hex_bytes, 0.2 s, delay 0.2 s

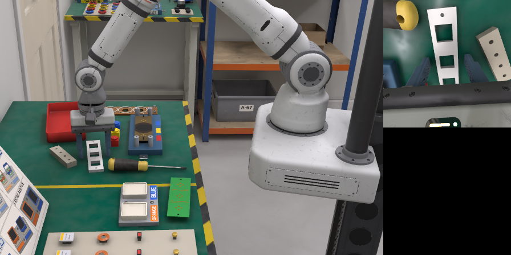R -239 677 1174, -1 100 0, -97 0 -22, 60. Base. Camera 691, 2 45 89, 100 -4 0

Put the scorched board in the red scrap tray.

7FA7FF6D3800800800740800800800
